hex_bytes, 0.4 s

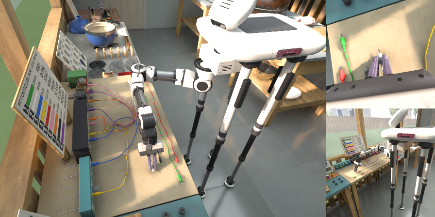R -4 859 540, 13 87 -48, -97 0 -25, 11. Base. Camera 882, 4 67 74, 100 -5 0

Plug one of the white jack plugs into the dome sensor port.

99D8D860273C800955FFF800800800
